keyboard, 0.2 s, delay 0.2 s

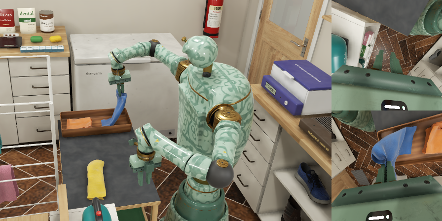R -154 942 1773, 13 99 5, -95 14 -28, 3. L 0 963 1119, 1 100 1, 90 -1 44, 20. Base. Camera 1132, 4 50 87, 100 -8 0

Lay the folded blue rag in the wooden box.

R> d7 f9 w2 i1 l1
